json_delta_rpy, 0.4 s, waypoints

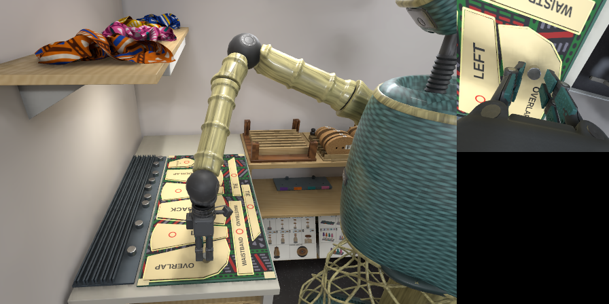R 582 185 833, 1 1 -100, -30 95 1, 39. Base. Camera 374 756 1490, 21 -86 -47, -97 -24 1

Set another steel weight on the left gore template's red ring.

{"arm": {"position": {"x": 160.8, "y": 21.7, "z": 5.5}, "rotation": {"roll": 0.0, "pitch": 0.1, "yaw": 0.0}}}
